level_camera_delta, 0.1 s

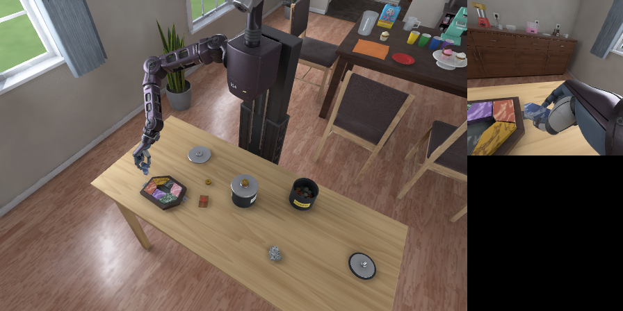R -388 973 757, 20 85 -48, -92 0 -39, 11, tips 14 23 104, 13 56 105, 5 38 53, -9 36 47, -18 35 43. Base. Camera 1049, 2 76 65, 100 -2 0

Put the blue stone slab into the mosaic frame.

R533499469500469499489t502519494i503483494m500500501r500500500l501499501 B500500500
